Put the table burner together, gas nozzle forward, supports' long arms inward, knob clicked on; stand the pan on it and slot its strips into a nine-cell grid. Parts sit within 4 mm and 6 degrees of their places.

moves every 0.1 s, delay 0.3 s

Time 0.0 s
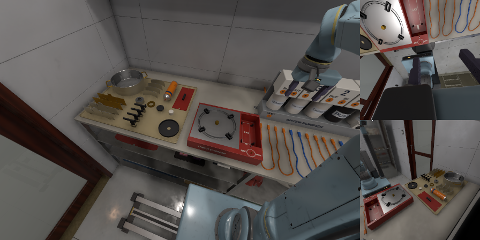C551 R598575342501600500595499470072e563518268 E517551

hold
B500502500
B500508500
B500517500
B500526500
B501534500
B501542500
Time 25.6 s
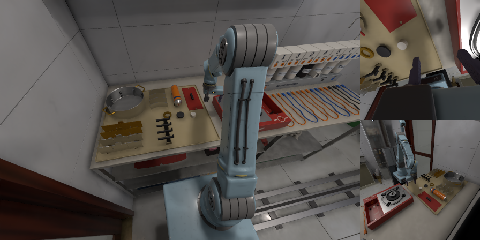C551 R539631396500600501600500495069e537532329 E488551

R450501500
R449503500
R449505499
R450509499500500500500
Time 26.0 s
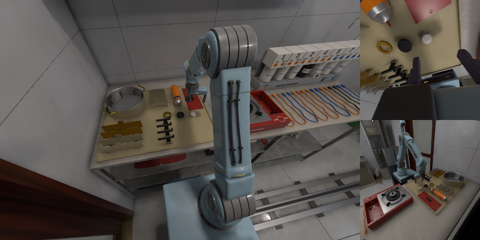C551 R516631396500600501600500495069e527534329 E488551

R451515500
R456522500
R461531500
R471535500
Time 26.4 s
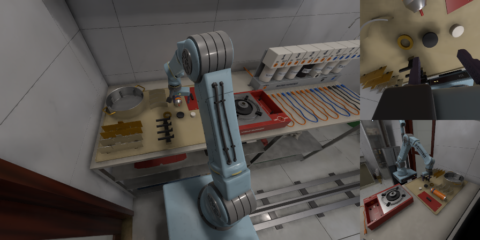C551 R494633396500600501600500495069e516538331 E488551

R483534500
R493525499
R498515500
R500507500
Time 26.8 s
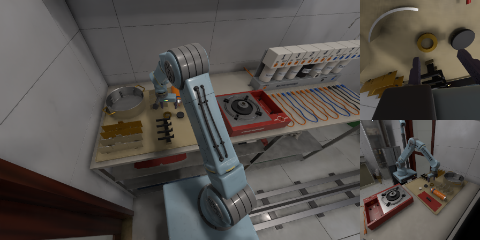C551 R477646396500600500600500495069e506546336 E488551

hold
hold
hold
hold
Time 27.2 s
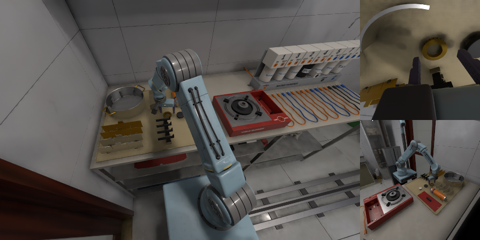C551 R475654396500600500600500495069e503550339 E488551

hold
R501507500
R502513499500501499500
R502515499
R502512499
R502508500
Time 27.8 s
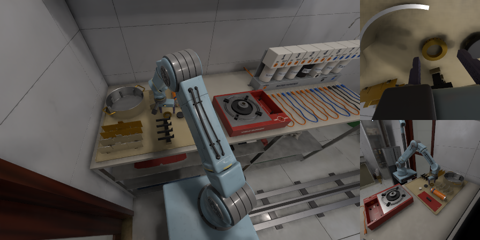C551 R475655396500600501600500495069e503551339 E488551

R501505500
hold
hold
R500500500500500500460
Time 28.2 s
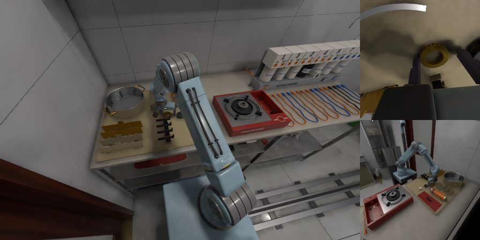C551 R476660396501600500600499494069e502553341 E488551

R500500500500500500460
R500500500500500500460
R500500500500500500460
R500500500500500500460
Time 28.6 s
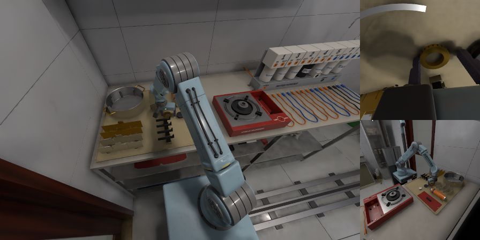C551 R476660396501600501600499494069e502553341 E488551

R500500500500500500490
R500500500500500500490
R500500500500500500490
hold
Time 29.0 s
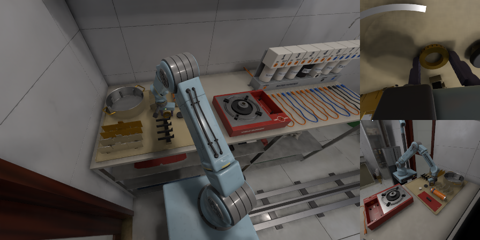C551 R476660396501600501600500494052e502553341 E488551

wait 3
R500495500
R501489500
R501480500
R503472500
R510462500
R519455500
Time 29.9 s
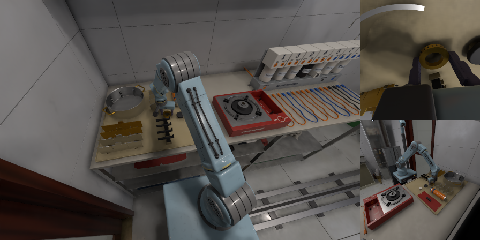C551 R477657396500600501600500494052e502552340 E488551

R529457500
R538464500
R545473501
R549481501
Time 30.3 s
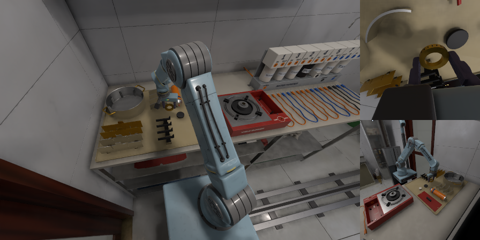C551 R482640396500600501600500494052e508544334 E488551

R551489501
R553493501
R554496501
R554499500
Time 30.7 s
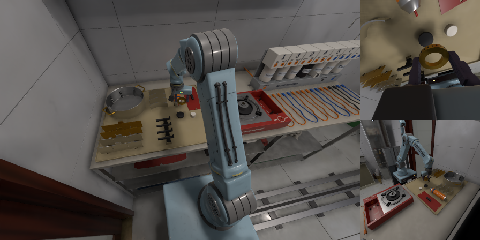C551 R502630396500600501600500494052e519535329 E488551

R553499500500500500500
R554499501
R553500501
R552500501
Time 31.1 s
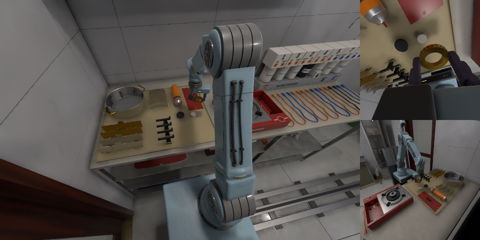C551 R526628395501600500600499494052e530532327 E488551

R553500501
R554500501
R553501501
R553501500500500500500
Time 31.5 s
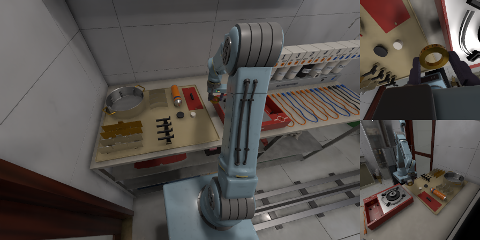C551 R549628396500600500600500494052e540532327 E488551

R553502500
R552502501
R543504501
R533506500
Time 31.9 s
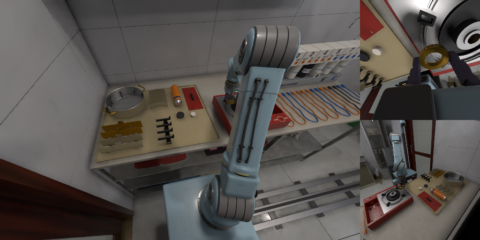C551 R573629395500600500600500494052e551533329 E488551

R518507500
R506506501
hold
R500501500
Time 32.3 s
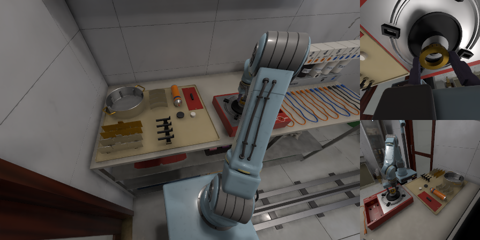C551 R590631395500600500600500494052e560537332 E488551

hold
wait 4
R500503500
R501506500500499499500
R501507500
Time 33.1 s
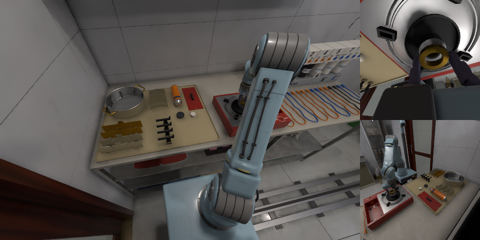C551 R591632396500600500600500494052e561538333 E488551

R500506500
R500506500
R500506500
hold
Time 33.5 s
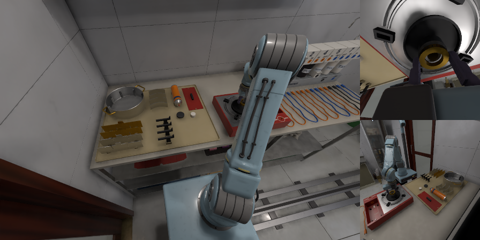C551 R591635396501600500600499495052e561538334 E488551

hold
R500501500500500500511
hold
hold
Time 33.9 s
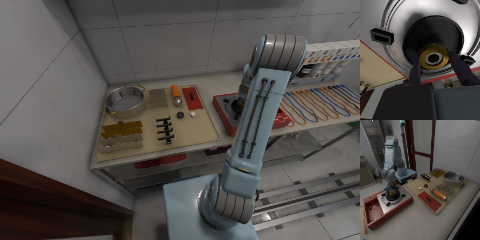C551 R591637396501600500600499495052e561539334 E488551

hold
R499499500
R497498500
R495496500
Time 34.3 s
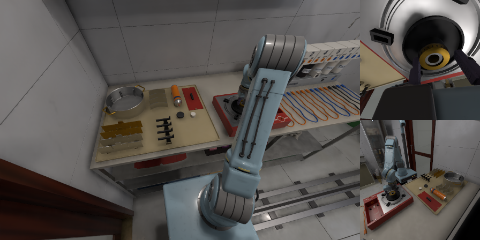C551 R591637396501600500600499495063e561539334 E488551

R497491500
R497488500
R491488500
R480492500
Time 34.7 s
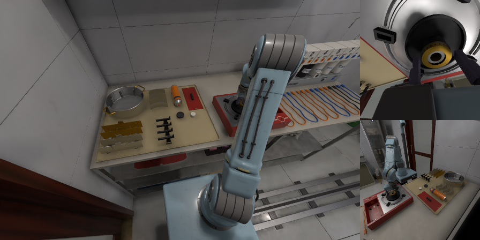C551 R590636396501600500600499495063e561539334 E488551

R466494499
R455495498
R449497497
R448499498
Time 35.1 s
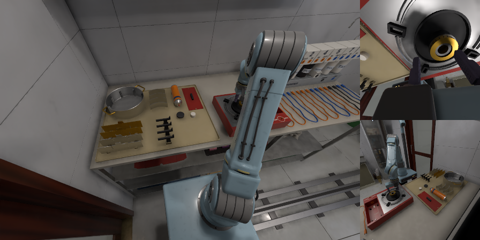C551 R584631396501600500600499495063e558536332 E488551

R449499498
R450499498
R449500498
R448501498500501501500
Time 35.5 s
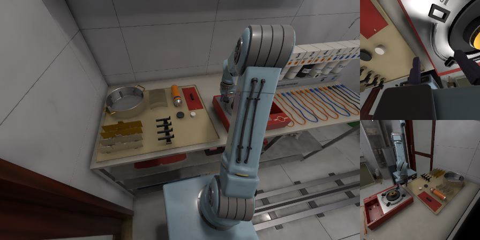C551 R562630395501600500600499495063e548533329 E488551

R448501498
R449501498
R450503499
R449505498
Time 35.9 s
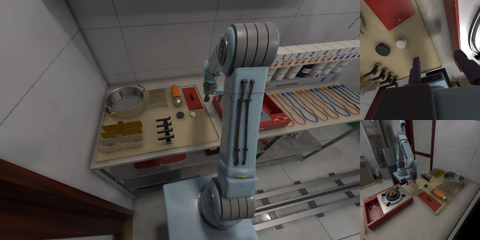C551 R539630394501600501600499494063e538532327 E488551

R450510498
R452515498
R456523499
R463529499
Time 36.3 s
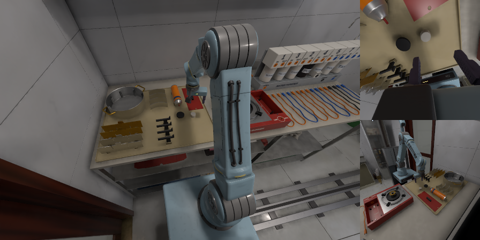C551 R517632394500600501600500494063e528533327 E488551

R475532499
R488529500
R496520500
R499511500
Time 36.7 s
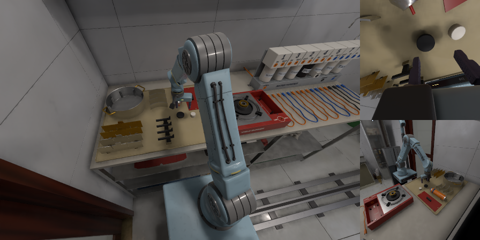C551 R499643393500600500600500494063e518538332 E488551

R500504499
hold
hold
hold
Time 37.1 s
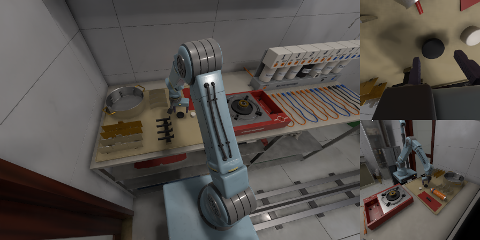C551 R497650393500600501600500494063e515543336 E488551

hold
R500507500
R501513500
R502515500
R502512500
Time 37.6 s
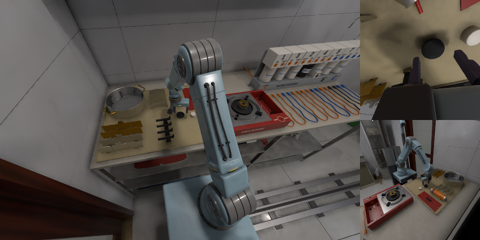C551 R497650393500600501600500494063e515543336 E488551

R501509500
R501505500
hold
hold
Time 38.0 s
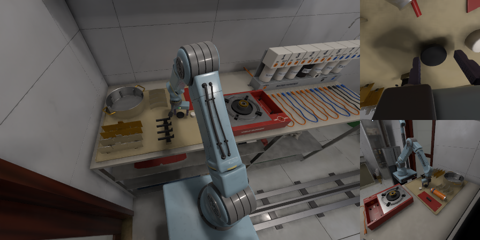C551 R497656393500600501600500494063e514545339 E488551

R500500500500500499460
R500500500500500499460
R500500500500500500460
R500500500500500500460
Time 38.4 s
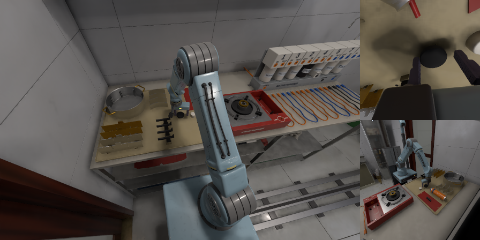C551 R498657393500600501600500494063e514546339 E488551

R500500500500500500490
R500500500501500500490
R500500500501500500490
R500500500500500500500
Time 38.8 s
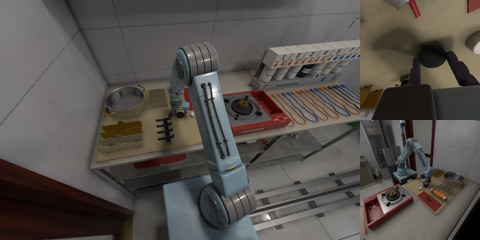C551 R498657393501600500600499494049e513546339 E488551

hold
hold
hold
hold
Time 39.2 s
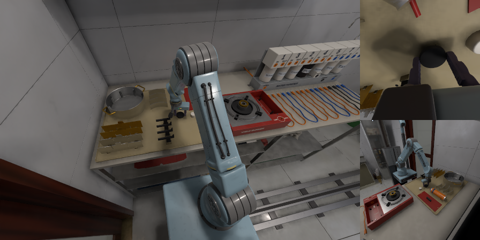C551 R498657393501600501600499494049e513546339 E488551

R500491500
R500482500
R501474500
R504469500
R512461501
R521456501
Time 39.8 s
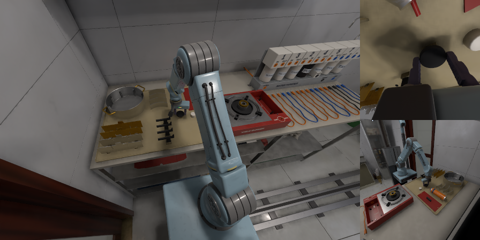C551 R498653393501600501600499494049e514544337 E488551

R532460501
R541467501
R547476502
R550483502
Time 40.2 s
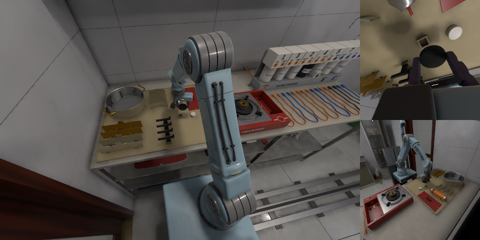C551 R503637393501600501600499494049e519536330 E488551

R553490502
R554494502
R554498502
R555499502500500500500
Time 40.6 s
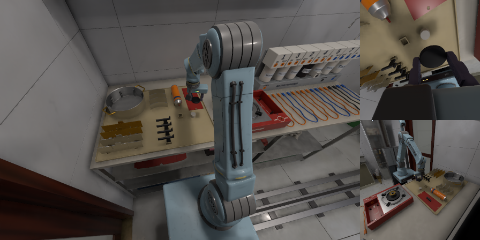C551 R523626394501600501600499494049e530531325 E488551

R554499502
R554500502
R555501502
R554501503500500500500
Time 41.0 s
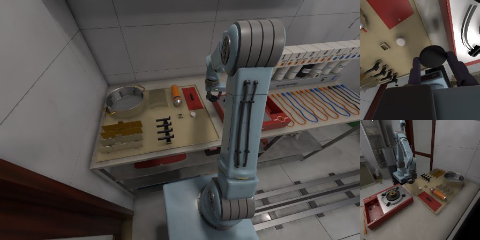C551 R547625394501600501600499494049e540530325 E488551

R553501502
R552502502
R545504502
R534506501
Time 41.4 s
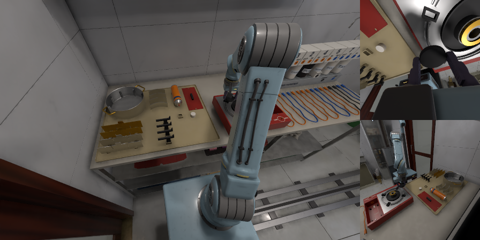C551 R570625395500600501600500494049e550532327 E488551

R518507501
R506506501
hold
R500500499
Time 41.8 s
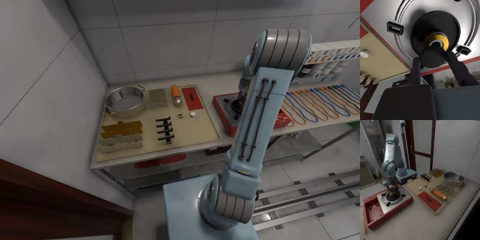C551 R590627395500600500600500494049e559536330 E488551

hold
hold
hold
hold
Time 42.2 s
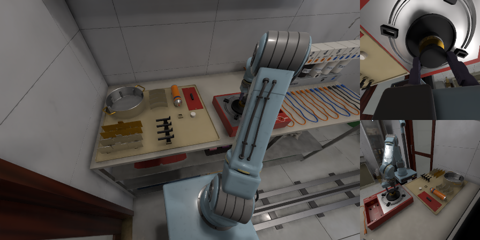C551 R591629396501600501600500494049e560537331 E488551

hold
R500504501
R501509501
R501509500
R500506500
R499507500
R500509500
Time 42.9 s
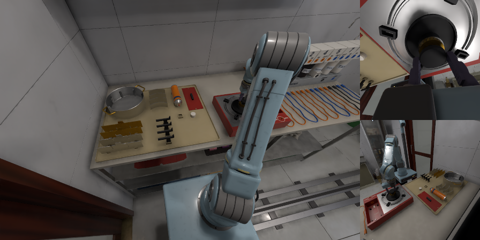C551 R592631396501600501600500494049e560537332 E488551

hold
R500501500
hold
hold
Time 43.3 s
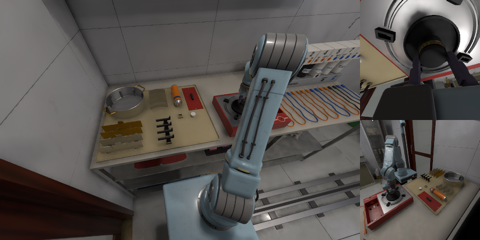C551 R592634396501600501600500494049e561538333 E488551

R500501500499500500510
hold
R500501500500500500500
hold
R498499500
R496497500
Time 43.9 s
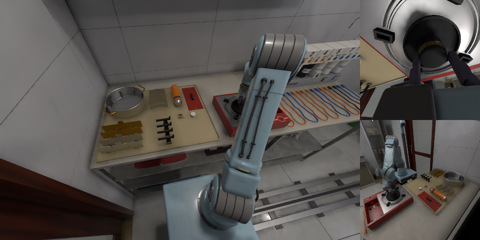C551 R592634396501600500600499494056e561539334 E488551

R496493500
R498490500
R494489502500499500509
R486490505
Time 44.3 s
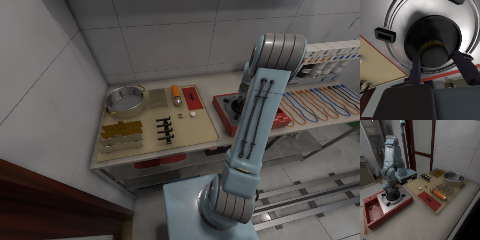C551 R591634396501600500600499494059e560538334 E488551

R474492510500498499500
R462495515500497499500
R454497517500497499500
R452498518500497499500
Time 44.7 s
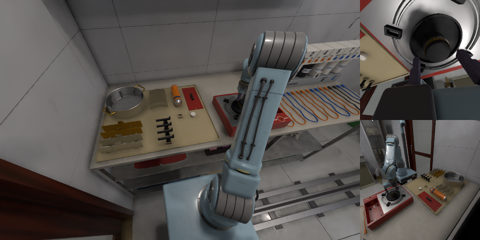C551 R587630397501600500600499495068e558537332 E488551

R452498518500497499500
R451499518501497499500
R451500518501497499500
R451500518500496498500
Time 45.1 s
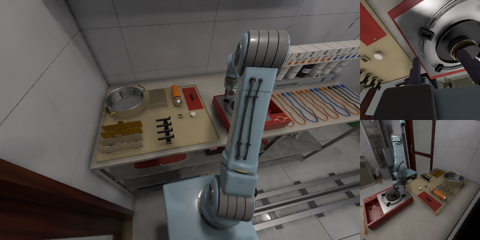C551 R569628404503600500600497499068e549537334 E488551

R451501519500496498500
R452501518500497499500
R452500518500497499500
R451500518500497499500
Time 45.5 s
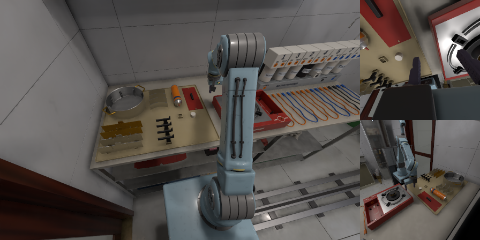C551 R548627412505600501600495505068e539540338 E488551

R451501519500496499500
R452503519501496499500
R453505518501497499500
R452508517500497499500
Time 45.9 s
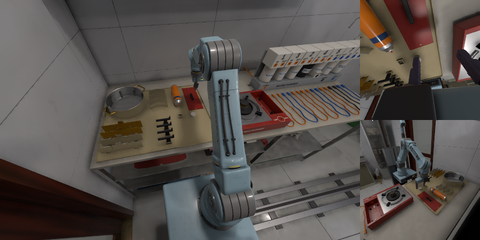C551 R526628420507600501599493509068e528546344 E488551

R454514518500497499500
R456521517500497499500
R465525513500497499500
R478528508500497499500
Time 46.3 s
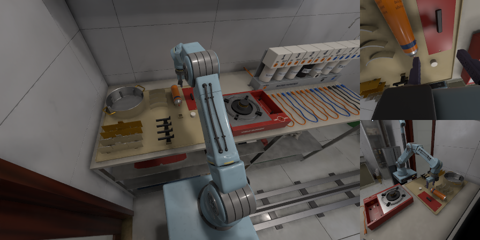C551 R505630429509600502599491514068e517557350 E488551

R490524504
R497515502
R500507500
R500502500
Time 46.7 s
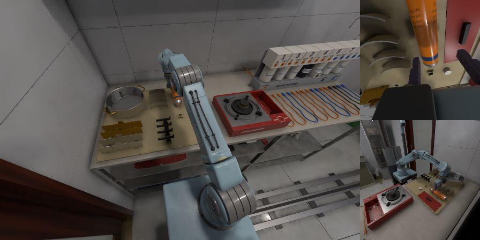C551 R491640434511599502598489519068e508571357 E488551

hold
hold
hold
hold
